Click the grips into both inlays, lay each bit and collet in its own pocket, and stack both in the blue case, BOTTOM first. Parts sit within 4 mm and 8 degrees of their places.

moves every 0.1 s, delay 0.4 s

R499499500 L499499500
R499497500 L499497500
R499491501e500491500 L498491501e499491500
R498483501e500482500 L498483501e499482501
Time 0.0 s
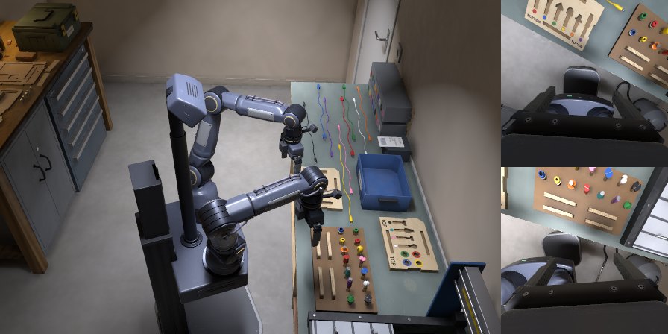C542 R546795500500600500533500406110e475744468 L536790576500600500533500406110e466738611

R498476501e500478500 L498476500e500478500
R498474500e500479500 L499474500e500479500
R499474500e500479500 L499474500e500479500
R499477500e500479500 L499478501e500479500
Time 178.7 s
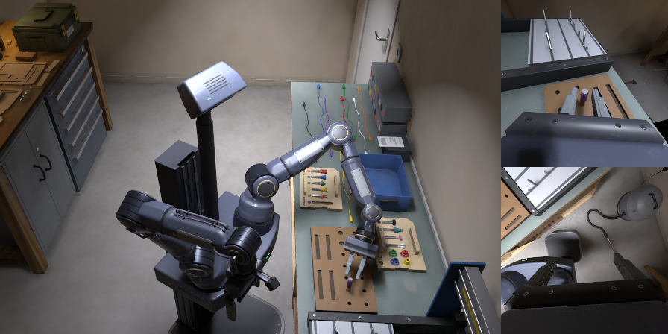C542 R495772419500600500448500415110e425721454 L585836482464553423409499542027e582765591

hold
hold
L499500501500500499500
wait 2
L500499500
L500500500
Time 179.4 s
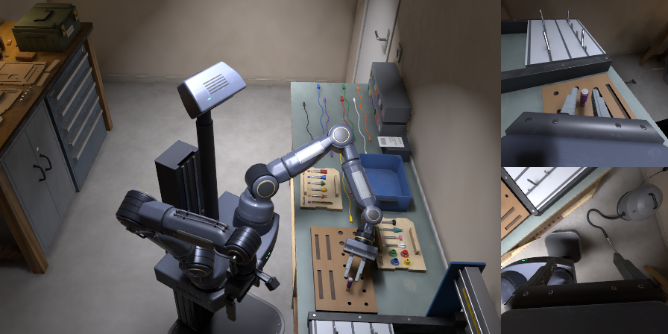C542 R495772419500600500448500415110e425721454 L585837482463552423410499543027e583767591

L499505500
L499511500
L499515500
L499516500500501500500
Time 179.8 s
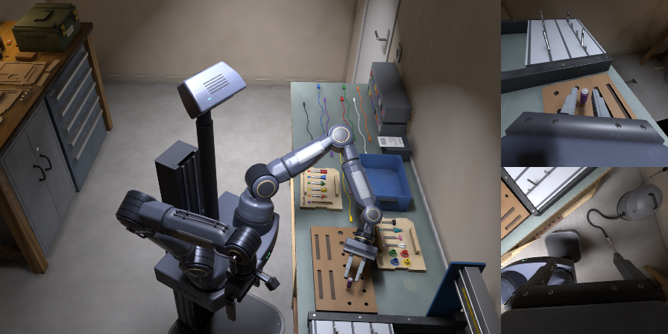C542 R495772419500600500448500415110e425721454 L585837482464553423410500543027e583767591

L499512500
L499505500500500500484
L499502501
L499500501
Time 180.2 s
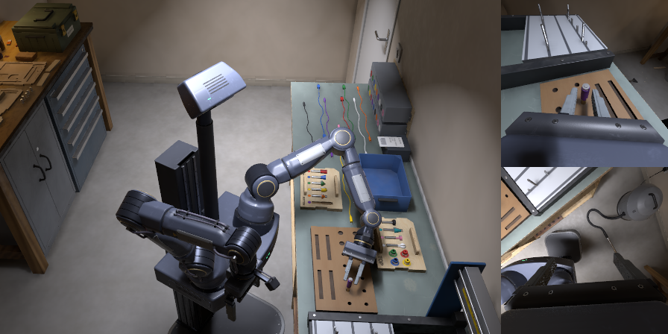C542 R495772419500600500448500415110e425721454 L585842482463553423410500543027e584770590

hold
hold
hold
hold
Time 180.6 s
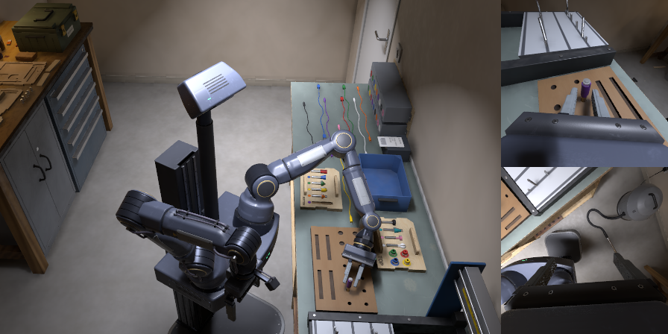C542 R495772419500600500448500415110e425721454 L585845482463553423410500543027e585773590

L499499500500500500495
L499499501500500500504
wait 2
L499496500
L499491500
L499483500
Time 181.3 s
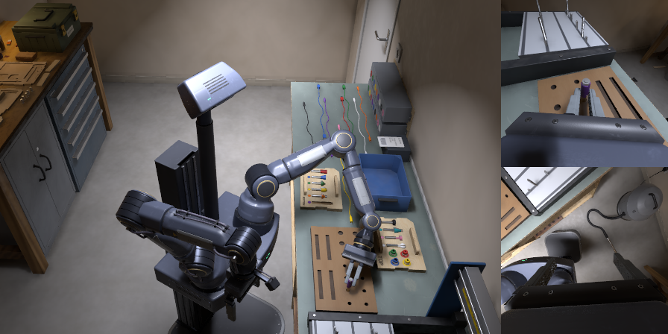C542 R495772419500600500448500415110e425721454 L585845482463553424410500543015e585773590

L499477501
L499478506502498501500
L499483513504495503500
L498490524508489504500
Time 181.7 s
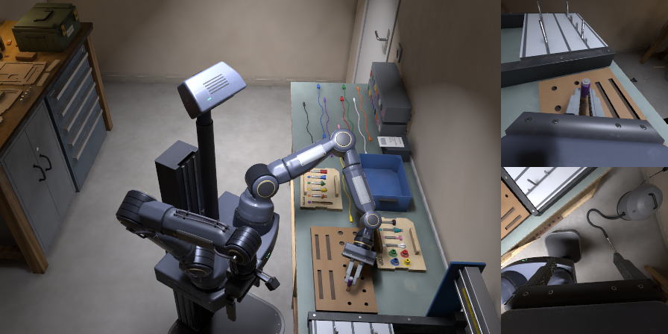C542 R495772419500600500448500415110e425721454 L585843482463553424410500543015e585772590

L496497536511484506500
L495501550516479509500
L494502561519475511500
L494503565521472512500
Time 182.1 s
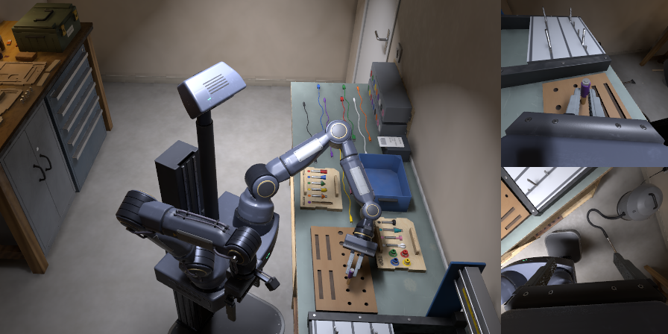C542 R495772419500600500448500415110e425721454 L585834486466555424408495538015e580763592

L494503568522470513500
L494503569523470513500
L494503570523470513500
L494503571524470513500
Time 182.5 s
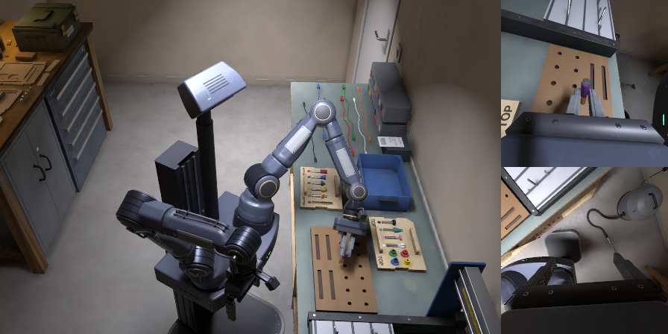C542 R495772419500600500448500415110e425721454 L583835509482570431403477501015e565745599

L494503569523471513500
L494503570523470513500
L494503569523471512500
L495503568523472512500
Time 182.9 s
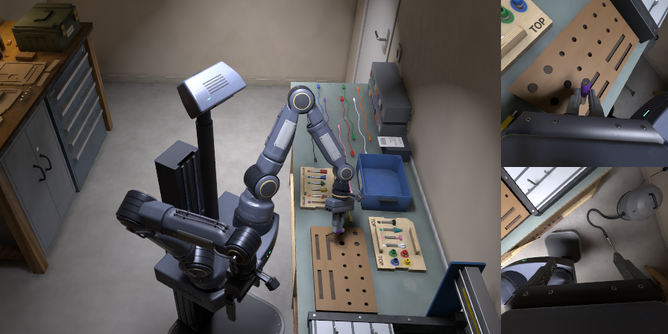C542 R495772419500600500448500415110e425721454 L580837539494588453420468449015e543726595

L495503563521473512500
L496503553518477510500
L497503541514483507500
L498504525509490505500
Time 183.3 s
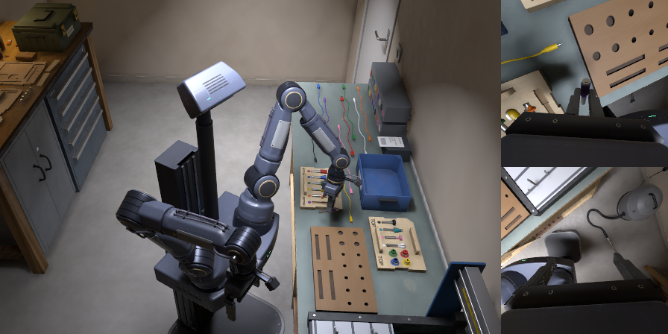C542 R495772419500600500448500415110e425721454 L577838568491598481457479412015e534721591

L499506513505495503500
L500505506502498501500
L500503502
hold
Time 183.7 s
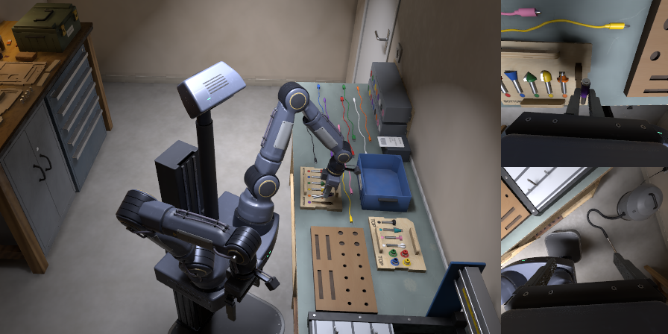C542 R495772419500600500448500415110e425721454 L576840589481598500488498401015e536722591

hold
hold
hold
hold
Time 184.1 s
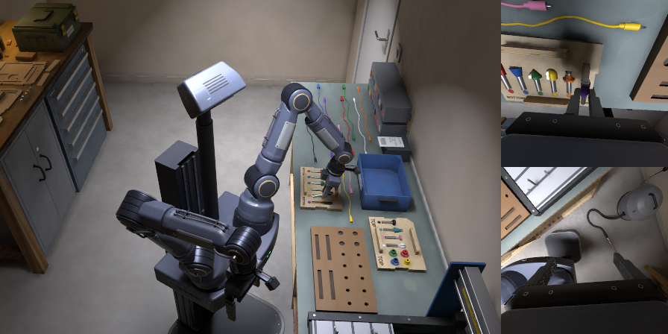C542 R495772419500600500448500415110e425721454 L576842591479598502491500400015e539723592

L500505500
L501510500
L501513500
L501514500
L499511500
L499508500
L497505500
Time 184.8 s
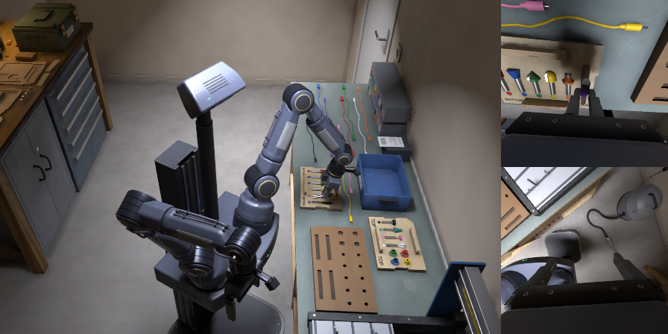C542 R495772419500600500448500415110e425721454 L576844591479598502491500400015e541725593

L496504500
L497505501
L499507501
L500507500
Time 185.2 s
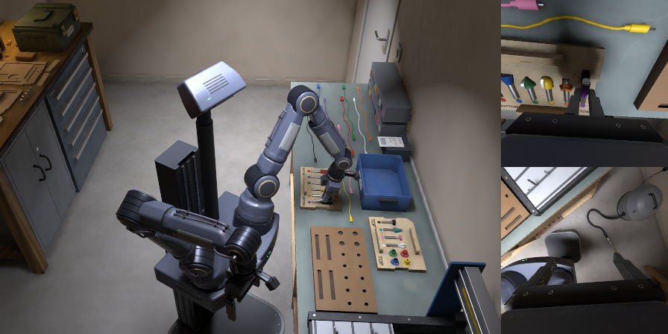C542 R495772419500600500448500415110e425721454 L576849591479598502491500400015e545727594

L499506500500500500510
L499503500500500500505
hold
hold
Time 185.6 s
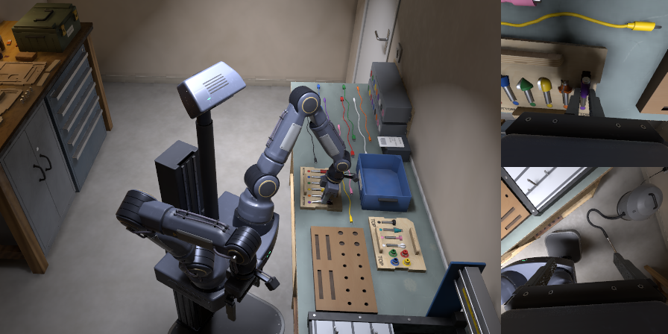C542 R495772419500600500448500415110e425721454 L576852591479598502491500400015e547728594

hold
hold
hold
hold
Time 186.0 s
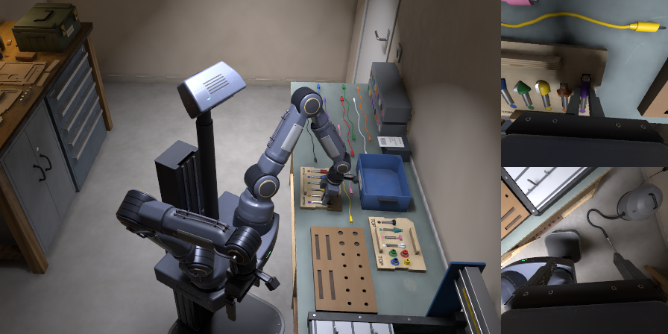C542 R495772419500600500448500415110e425721454 L576854591479598502491500400015e548729594

L499496500
L499492500
L499488500
L500487500500500500522
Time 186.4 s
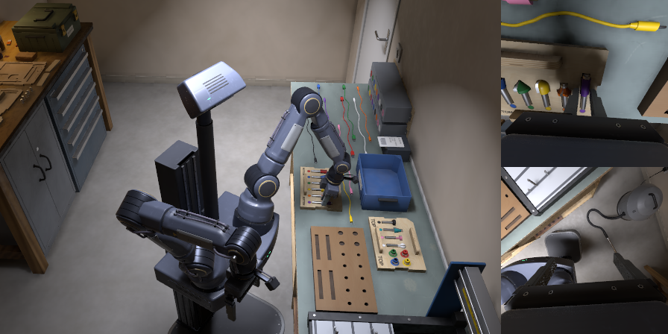C542 R495772419500600500448500415110e425721454 L576854591479598502491500400020e548729594

L500491502500497500500
L500495505501493499540
L499496509502486498540
L499495512502479498540
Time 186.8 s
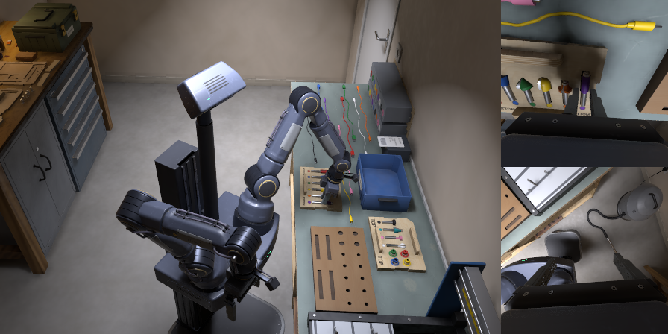C542 R495772419500600500448500415110e425721454 L576851591479598502491500400020e546727594

L499494516502471497540
L500493519503465496540
L500492522504461495530
L500492522504461495500
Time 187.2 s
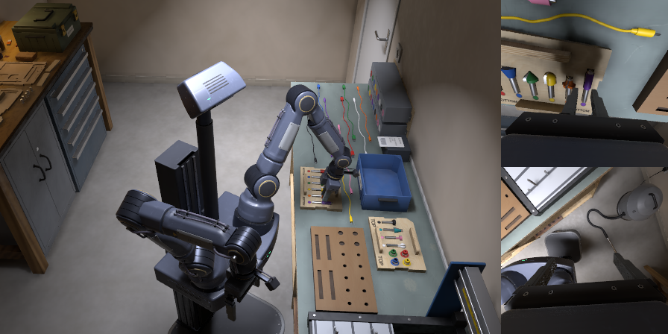C542 R495772419500600500448500415110e425721454 L576848593480598501502502400031e543726593

L499492522504460495500
L499492522504461496500
L500492521504463496500
L500493519504466496500
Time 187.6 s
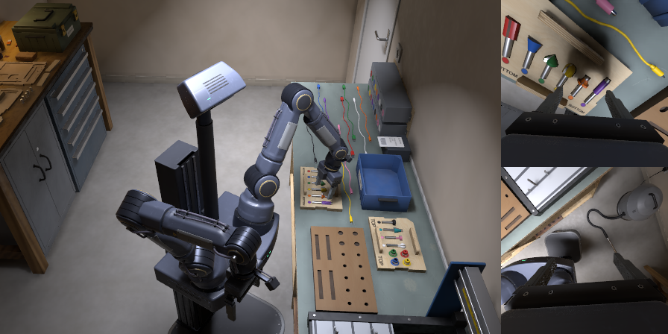C542 R495772419500600500448500415110e425721454 L576845601487599497550504414089e539724593

L499495516503472497500
L500497512502479497500
L500501507501487498500
L499504504501493499500
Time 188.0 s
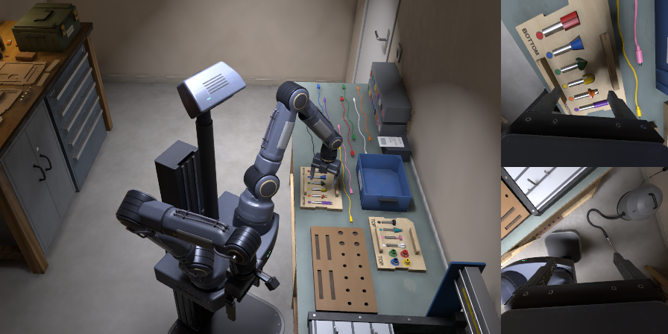C542 R495772419500600500448500415110e425721454 L576842610495600497590503457090e535722592

L499504502
L499503500
hold
hold
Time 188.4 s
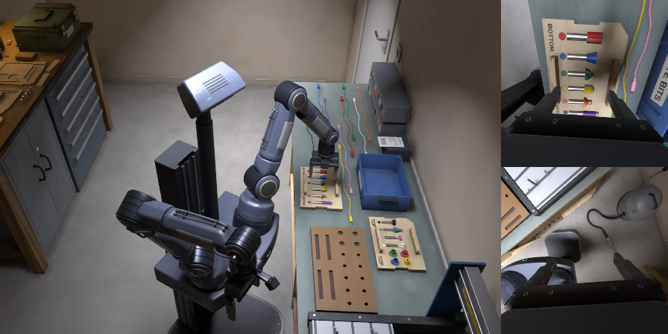C542 R495772419500600500448500415110e425721454 L576841615500600500599500489090e533721591

L500500500
hold
hold
hold
